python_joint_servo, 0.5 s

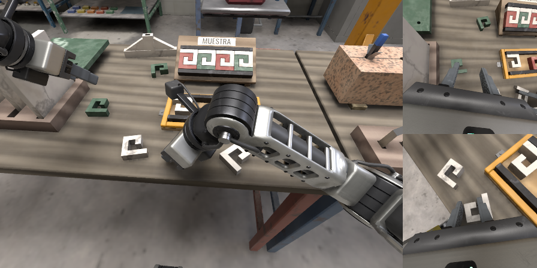R joints 45 13 -61 118 -138 87 18, 363 86 28, 26 51 -82, 89 -46 0, 33. L joints 108 79 -103 122 -104 59 33, 471 297 134, 60 -16 -79, -26 -97 0, 48. Torso joints 360. Base. Camera 117 6 379, 64 5 -76, 7 -100 0
right.servo_j([0.788, 0.225, -1.070, 2.068, -2.412, 1.523, 0.319])
right.gripper.move(0.033)
left.servo_j([1.891, 1.384, -1.794, 2.135, -1.812, 1.033, 0.571])
left.gripper.move(0.048)
torso.move(0.360)
base.move(0.000, 0.000, 0.000)

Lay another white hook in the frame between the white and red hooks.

right.servo_j([0.801, 0.220, -1.062, 2.073, -2.400, 1.539, 0.326])
right.gripper.move(0.000)
